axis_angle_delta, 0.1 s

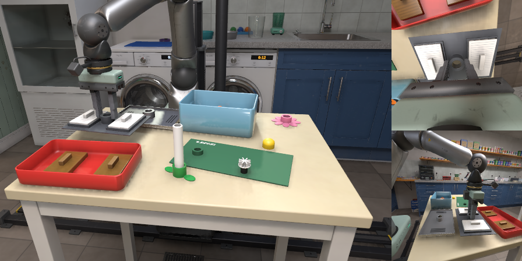R 522 -133 75, -1 0 -100, -13 -99 0, 37. Camera 1230 224 360, -90 -13 -41, -14 99 -1

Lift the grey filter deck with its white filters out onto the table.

position: 0.1 -0.3 -3.6; rotation: -0.66 -0.71 -0.25 0.2; gripper: 2.7
